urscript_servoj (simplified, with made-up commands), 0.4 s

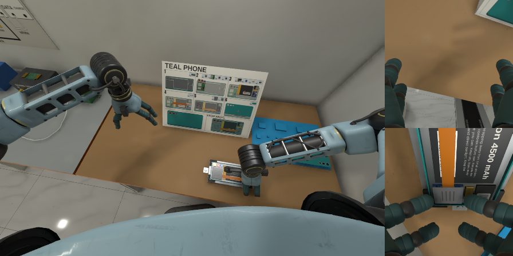R joints 70 56 -124 129 50 -79 102, 233 -258 22, -10 -29 -95, 96 -28 -2, 30, tips 19 -23 110, 19 23 110, -19 18 108, -19 -19 108. L joints 70 44 -77 104 -104 93 -31, 462 160 188, 0 0 -100, 0 -100 0, 112, tips 19 66 131, 19 -66 131, -19 -66 131, -19 66 131. Torso joints 780. Base. Camera 121 -8 665, 51 -6 -86, -11 -99 0
right: servoj([1.2200, 0.9861, -2.1673, 2.2526, 0.8679, -1.3729, 1.7848])
right: rq_move(186)
right: set_thumb([0.019, -0.023, 0.110])
right: set_index([0.019, 0.023, 0.110])
right: set_middle([-0.019, 0.018, 0.108])
right: set_ring([-0.019, -0.019, 0.108])
left: servoj([1.2280, 0.7639, -1.3403, 1.8228, -1.8158, 1.6183, -0.5474])
left: rq_move(0)
left: set_thumb([0.019, 0.066, 0.131])
left: set_index([0.019, -0.066, 0.131])
left: set_middle([-0.019, -0.066, 0.131])
left: set_ring([-0.019, 0.066, 0.131])
set_torso([0.780])
set_base([0.000, 0.000, 0.0000])

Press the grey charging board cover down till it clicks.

right: servoj([1.2101, 1.1609, -2.1718, 2.3118, 0.7729, -1.1887, 1.6911])
right: rq_move(192)
right: set_thumb([0.019, -0.022, 0.110])
right: set_index([0.019, 0.022, 0.110])
right: set_middle([-0.019, 0.020, 0.109])
right: set_ring([-0.019, -0.021, 0.109])
left: servoj([1.2278, 0.7638, -1.3404, 1.8219, -1.8159, 1.6179, -0.5481])
set_base([0.000, 0.000, -0.0003])
